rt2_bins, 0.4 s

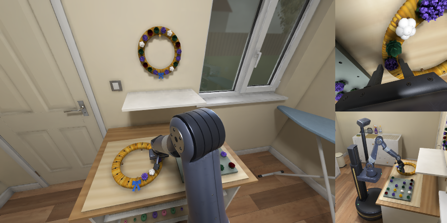R 504 111 68, 34 1 -94, -1 100 0, 47. Base. Head -10 30. Camera 30 138 691, 85 -15 -50, -17 -98 0

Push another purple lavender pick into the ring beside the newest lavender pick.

0 126 103 162 128 128 128 147 128 128 128 128 128
